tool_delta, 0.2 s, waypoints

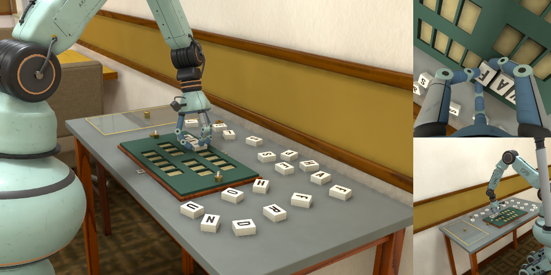R -20 465 1239, 14 96 -26, -47 29 83, 30, tips 0 -12 140, 28 6 145, -27 7 145. Base. Camera 498, 0 34 94, 100 0 0

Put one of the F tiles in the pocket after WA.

R502499492505496501527t500480507i508512501m493514502 B500500500
